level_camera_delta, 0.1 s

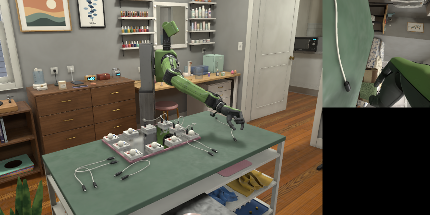R 389 502 1248, 1 50 -87, 100 -6 -2, 11, tips 14 28 124, 15 65 126, 6 43 74, -10 40 66. Base. Camera 1415, -1 29 96, 100 2 0

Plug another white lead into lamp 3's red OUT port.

R494516506504500500499t500500500i500500499m500500500r500500500 B500500500
